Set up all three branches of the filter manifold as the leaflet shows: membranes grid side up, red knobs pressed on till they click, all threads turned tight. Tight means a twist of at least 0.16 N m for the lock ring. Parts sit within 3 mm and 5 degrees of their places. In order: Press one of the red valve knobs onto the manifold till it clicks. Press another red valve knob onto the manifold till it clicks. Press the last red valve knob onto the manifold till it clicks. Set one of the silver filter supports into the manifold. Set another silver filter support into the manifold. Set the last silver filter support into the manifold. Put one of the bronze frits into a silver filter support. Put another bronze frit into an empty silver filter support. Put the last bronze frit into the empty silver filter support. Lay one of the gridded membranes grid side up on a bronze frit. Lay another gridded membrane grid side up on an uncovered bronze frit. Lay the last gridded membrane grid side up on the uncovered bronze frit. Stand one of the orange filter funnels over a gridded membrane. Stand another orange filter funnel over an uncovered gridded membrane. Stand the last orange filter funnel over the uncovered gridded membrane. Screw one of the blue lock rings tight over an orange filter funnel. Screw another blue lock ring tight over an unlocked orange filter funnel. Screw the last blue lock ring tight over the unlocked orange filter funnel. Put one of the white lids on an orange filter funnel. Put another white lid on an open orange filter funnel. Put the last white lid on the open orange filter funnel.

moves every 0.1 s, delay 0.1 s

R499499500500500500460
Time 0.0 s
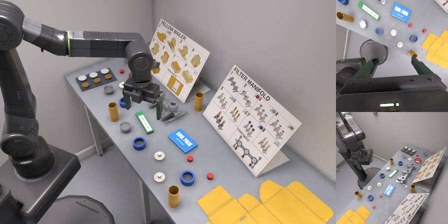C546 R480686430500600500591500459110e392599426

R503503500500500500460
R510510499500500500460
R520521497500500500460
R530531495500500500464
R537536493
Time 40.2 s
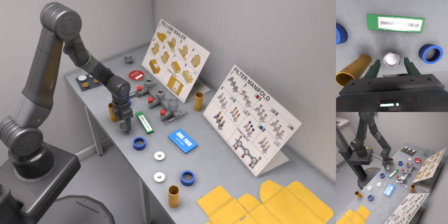C546 R450763485500600500559500419068e415620470

R499505500
hold
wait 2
R499499499500500500480
hold
hold
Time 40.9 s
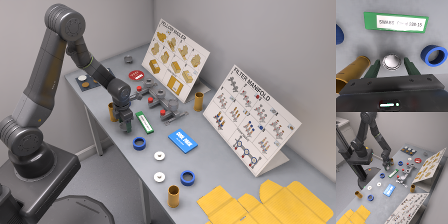C546 R450766485500600500559500419068e416622472

hold
hold
hold
R500495499
R500488500500499500497
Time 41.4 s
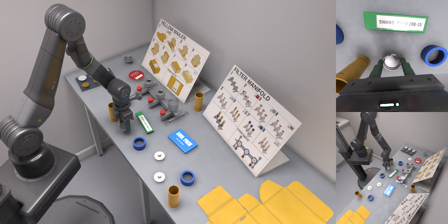C546 R450766485500600500559500419051e416622472

R498475501501498500500
R497461503500496500500
R495454508500495500500
R492454515500494500500
R489460521500495500500
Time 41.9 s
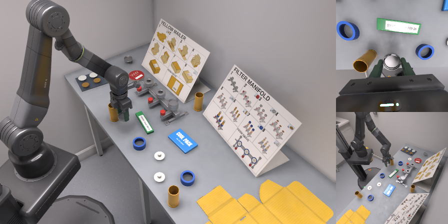C546 R449746489500600500565500424051e404611462

R487468525500495500500
R488478522500496500500
R492486516
R496492508
R498496503
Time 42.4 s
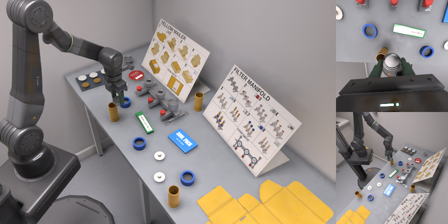C546 R444735499500600500569500427051e396607459

hold
hold
hold
B502501497
B507503487
B514507472
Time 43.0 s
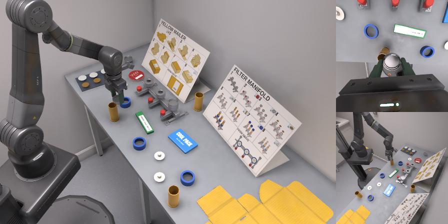C546 R444734499500600500568500427051e396607460

B521510458
B528512446
B533514437
R500500500 B536515431
B537516428
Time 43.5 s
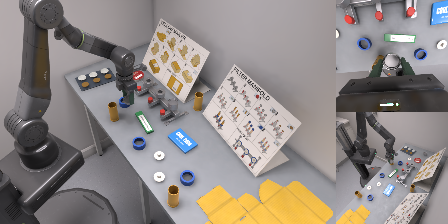C546 R461734497500600500553500415051e408607469

B537516428
B535515431
B532513438
B527511447
B521509458
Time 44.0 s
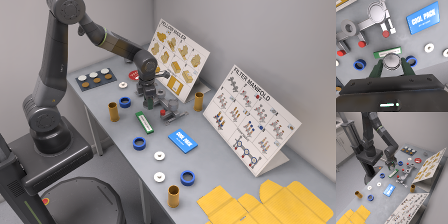C546 R483735490500600500530500404051e424607475

B514507471
B507504486
hold
hold
hold
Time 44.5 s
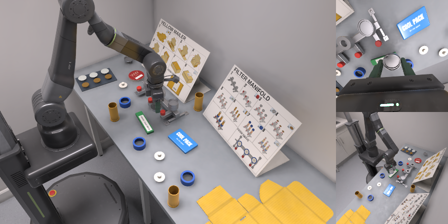C546 R489735487500600500523500403051e427607476

hold
hold
hold
R500500508500498500500
R501501519500496500500
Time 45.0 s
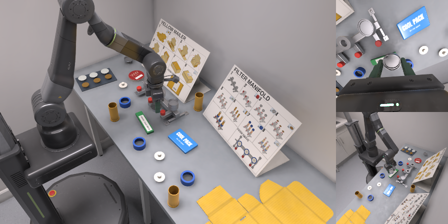C546 R489735487500600500523500403051e428607477

R502502534500493500500
R502503546500489500500
R503503552500486500500
R503504553500484500500
R503505553501484499500
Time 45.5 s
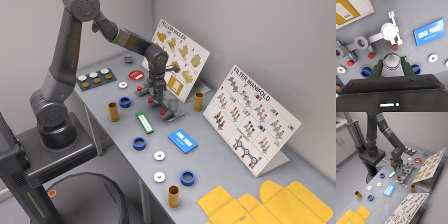C546 R490736509500600499541500409051e430612489

R503505551501486499500
R503506543501490500500
R502508532501494500500
R501508519501497500500
R500506508
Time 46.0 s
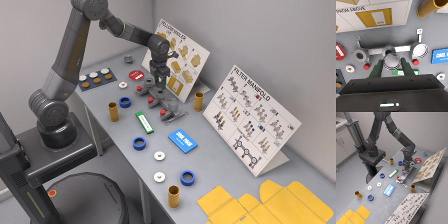C546 R492741532500600500558500419051e433619501

R499503502500500500500
hold
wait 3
R500499499
R500499498
hold
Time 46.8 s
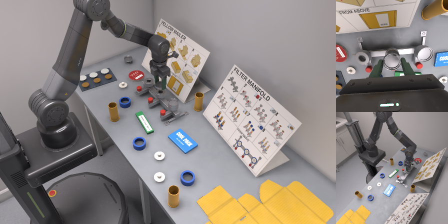C546 R492742534500600500559500419051e433619501

hold
hold
R499505499
R499512499
R499516500
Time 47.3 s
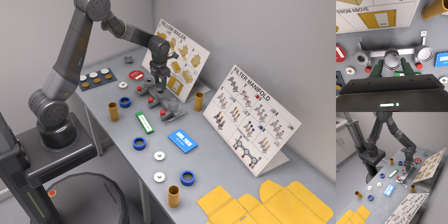C546 R492744533500600500559500419051e434620502

R499515500
R499512499
R499507499
R499503499
hold
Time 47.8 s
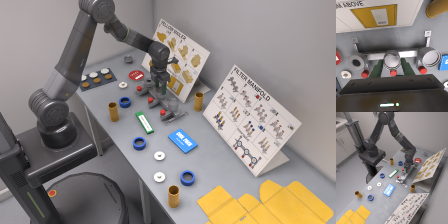C546 R492751533500600500559500419051e437623504

hold
hold
R500499500500500500518
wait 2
R499499499
hold
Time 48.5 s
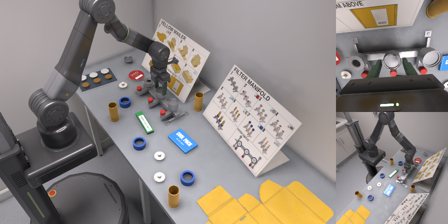C546 R492751534500600500559500419069e437623505

hold
R499495500
R499487500500499500500
R495480507500497500500
R489477518500495499500
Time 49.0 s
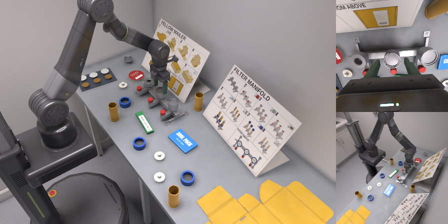C546 R492747534500600500560500420069e436622504

R482481530501493499500
R477490539501491499500
R475499544501490499500
R474504545501489500500
R474507545501488500500
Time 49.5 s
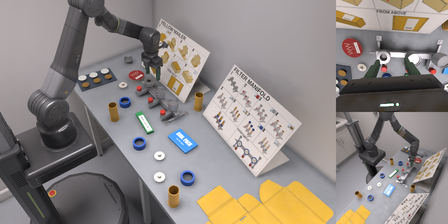C546 R481742553502600501571500430069e427620509

R474509544501488499500
R474508544502487499500
R474508544502487499500
R474509544502487499500
R475509544502487500500
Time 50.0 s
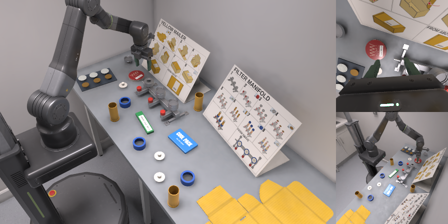C546 R465747581503600504587499451069e418628524

R475508544502487500500
R474508544502488499500
R474508544502488499500
R475509543502489500500
R475510542501490500500
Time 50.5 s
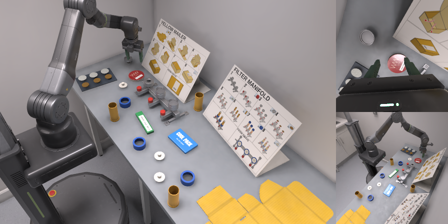C546 R451752605502600507596500473069e411638537

R475510542501491500500
R478510537502492500500
R484510528502495500500
R489509517501498500500
R495507508
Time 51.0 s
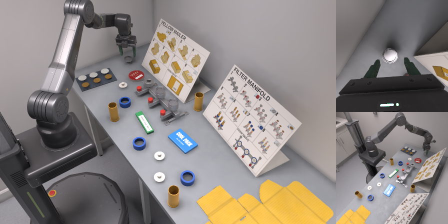C546 R441758623502600508599500484069e406649546

R498504502
hold
hold
hold
R500506499
R501514499
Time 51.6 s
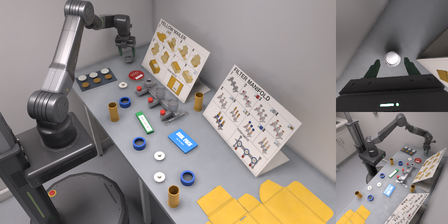C546 R440760624502600509599500484069e406652548

R501515498
R500510498
hold
R499501499
hold
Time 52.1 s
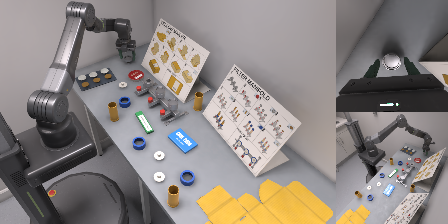C546 R440766624501600509599500484069e406655550

R500499499
hold
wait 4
R500498498500499500479
hold
R500499499
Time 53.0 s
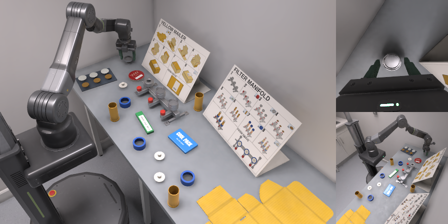C546 R441766624501600509599500485060e406655550

hold
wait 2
R500494498500500500495
R501485497
R505475489
R512467475
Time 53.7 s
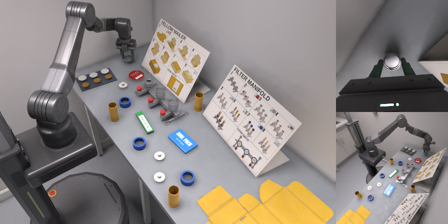C546 R441762623501600508599500485051e407651547

R519467463
R523474456
R524481453
R524485451
R524487451
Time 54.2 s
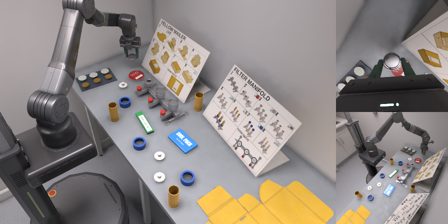C546 R451749604501600509599500485051e411636535

R524488450
R524488450
R525488450
R525489451
R524491451
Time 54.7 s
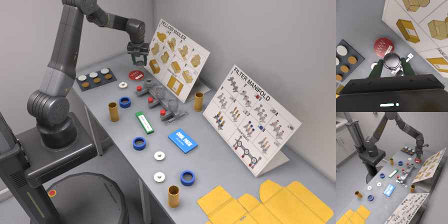C546 R466742575501600509599500485051e419622517

R522493456
R518496463
R512500475
R506503487
R502503495
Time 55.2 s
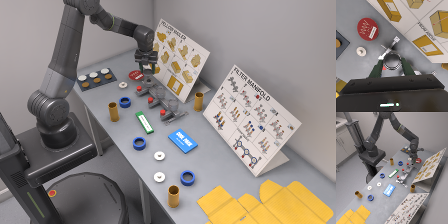C546 R476741556501600509599500485051e423618509

R500501498
hold
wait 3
R499499500
hold
hold
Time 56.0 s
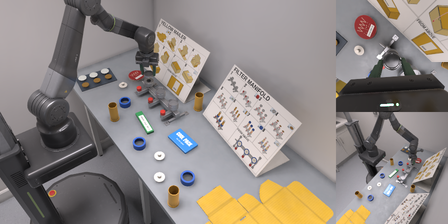C546 R476742556501600508599500485051e424618509

hold
R499506499
R499513498
R499517498
R499516499
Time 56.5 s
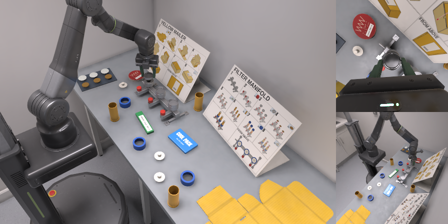C546 R476746556501600508599500485051e425620510

R499512499
R499507499
R499503498
hold
R500499499
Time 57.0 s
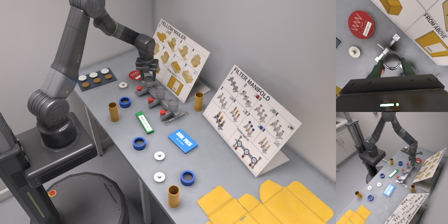C546 R476751556501600509599500485051e426622513

hold
R500499499500500500510
R499499499500500500509
hold
hold
R500498499
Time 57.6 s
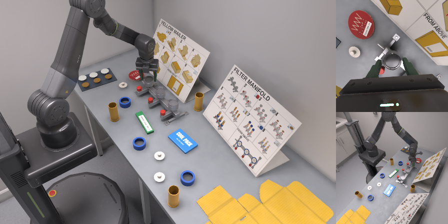C546 R476751556501600508599500485061e427623513

R500492499
R497484500
R487479503
R475480506
R463488509499500500500
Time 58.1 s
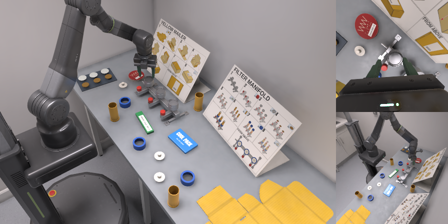C546 R470743557501600508599500485060e421618510

R455498511
R451506512498500501500
R451510511
R452513511498500501500
R452513511
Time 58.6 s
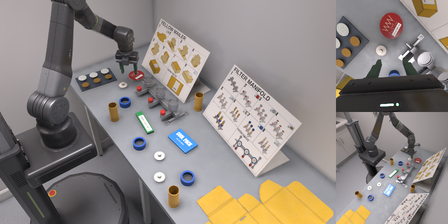C546 R447745563501600506599500485060e410616513

R452513512499500500500
R452513511498500500500
R453514511
R453514511499500501500
R454515510499500501500
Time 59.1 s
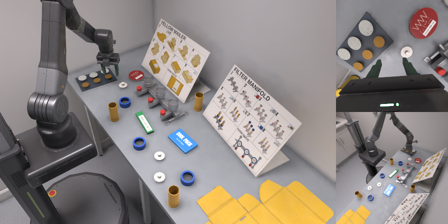C546 R421753570501600502599499485060e397618521

R456515510499500501500
R464514508
R473512506
R484510503
R493507501
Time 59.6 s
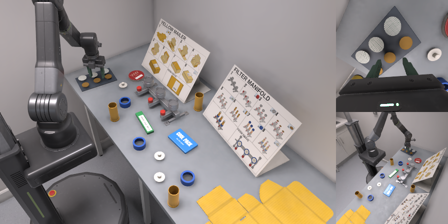C546 R402761574500600500599500485060e385623528

R498503500
hold
hold
R501505499
R501511499
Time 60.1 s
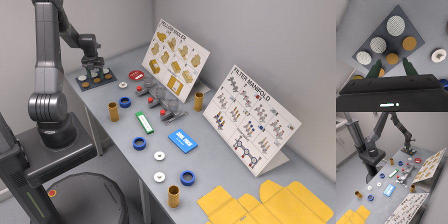C546 R401763575500600501599500485060e384625529

R501511499499500500500
R500508499
hold
hold
hold
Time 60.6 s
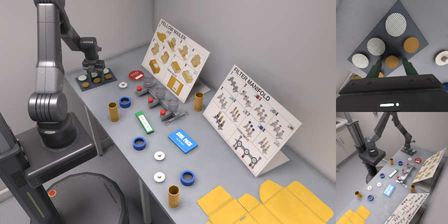C546 R401768575500600500599500485060e384628533

hold
R500500499500500500477
hold
R500499499
hold
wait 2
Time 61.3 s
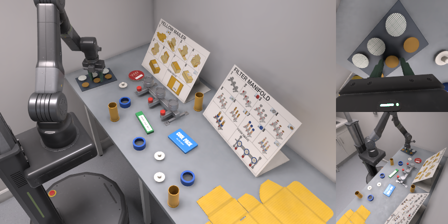C546 R401768575500600500599500485039e384628533

R500498499
R501490498
R505481496
R517474489
R529470482
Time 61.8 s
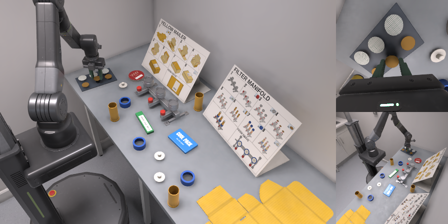C546 R403762574500600500599500485039e385625530

R539475475
R544482473
R546488472
R546491472
R547493471
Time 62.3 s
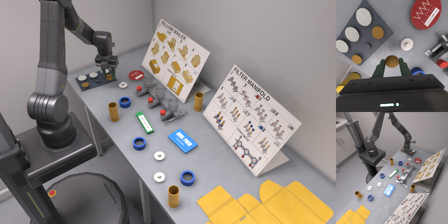C546 R428751559499600500599500485039e400616516

R547493471
R547493471
R547493471
R547493471
R546493471
